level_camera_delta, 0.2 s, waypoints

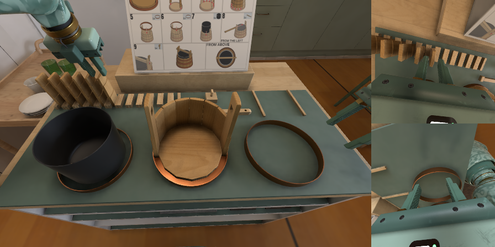R 385 310 219, -33 94 -1, 4 0 -100, 60. L -266 265 412, 3 96 26, 100 -4 3, 24. Base. Camera 413, 0 78 62, 100 0 0

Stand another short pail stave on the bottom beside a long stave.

R500500500 L500519501500500500500 B500500500
